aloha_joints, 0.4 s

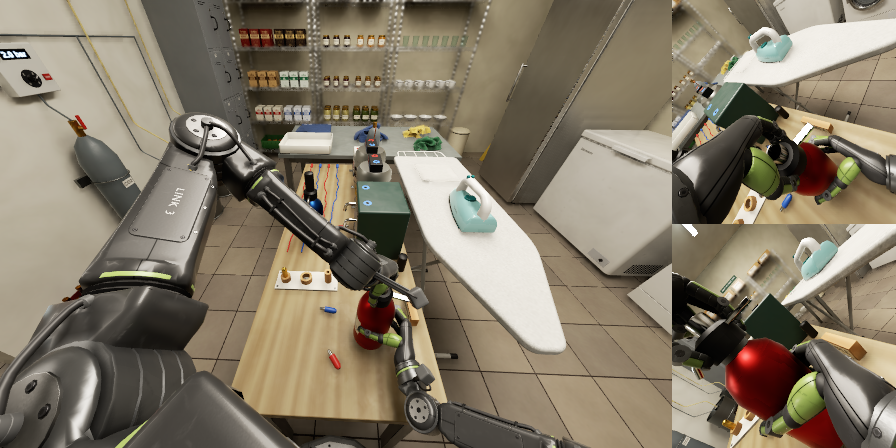R joints 51 19 -113 91 118 55 30, 424 112 113, 22 97 -8, 98 -22 1, 90, tips 15 -11 122, 21 94 126, 5 93 126, -12 93 122, -27 92 108. L joints 112 36 -126 131 47 -64 104, 417 109 223, 0 -1 -100, -99 11 0, 46, tips 15 -17 124, 24 -78 126, 6 -77 125, -10 -41 57, -22 -41 53. Torso joints 452. Base. Head 30 39. Camera 97 45 692, 67 39 -64, 50 -87 0
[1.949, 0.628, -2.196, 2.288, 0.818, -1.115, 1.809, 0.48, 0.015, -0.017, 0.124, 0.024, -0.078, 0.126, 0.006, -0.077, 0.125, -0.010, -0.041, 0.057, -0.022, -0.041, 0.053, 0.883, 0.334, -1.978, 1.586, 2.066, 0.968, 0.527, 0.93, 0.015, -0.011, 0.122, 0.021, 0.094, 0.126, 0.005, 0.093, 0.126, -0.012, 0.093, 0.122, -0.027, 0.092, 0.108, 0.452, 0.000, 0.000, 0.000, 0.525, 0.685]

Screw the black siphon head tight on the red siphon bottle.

[1.959, 0.659, -2.210, 2.286, 0.809, -1.039, 1.712, 0.33, 0.017, -0.041, 0.118, 0.023, -0.064, 0.123, 0.006, -0.062, 0.121, -0.010, -0.042, 0.056, -0.022, -0.041, 0.051, 0.884, 0.334, -1.978, 1.586, 2.074, 0.961, 0.527, 0.78, 0.010, 0.007, 0.125, 0.021, 0.083, 0.128, 0.005, 0.079, 0.125, -0.012, 0.088, 0.123, -0.026, 0.088, 0.109, 0.452, 0.000, 0.000, 0.000, 0.525, 0.686]
